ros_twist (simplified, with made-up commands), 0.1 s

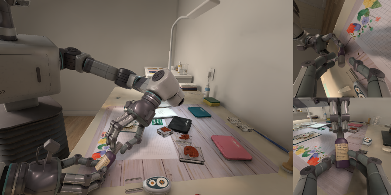R 730 53 28, 23 91 -34, 97 -23 5, 29, tips 0 -24 145, 12 21 146, -12 24 146. L 738 117 72, -10 -73 -67, 9 67 -74, 33, tips 0 25 145, 12 -24 146, -12 -25 146. Camera 1021 -83 328, -63 71 -31, 74 67 2

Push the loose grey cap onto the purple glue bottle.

right_twist: {linear: {x: 0.000, y: 0.000, z: 0.000}, angular: {x: 0.00, y: 0.00, z: 0.00}}
right_gripper: {position: 0.014}
right_thumb: {thumb_x: 0.000, thumb_y: 0.000, thumb_z: 0.000}
right_index: {index_x: 0.000, index_y: 0.000, index_z: 0.000}
right_middle: {middle_x: 0.000, middle_y: 0.000, middle_z: 0.000}
left_twist: {linear: {x: 0.003, y: 0.032, z: 0.040}, angular: {x: 0.00, y: 0.00, z: 0.00}}
left_gripper: {position: 0.033}
left_thumb: {thumb_x: 0.000, thumb_y: 0.000, thumb_z: 0.000}
left_index: {index_x: 0.000, index_y: 0.000, index_z: 0.000}
left_middle: {middle_x: 0.000, middle_y: 0.000, middle_z: 0.000}
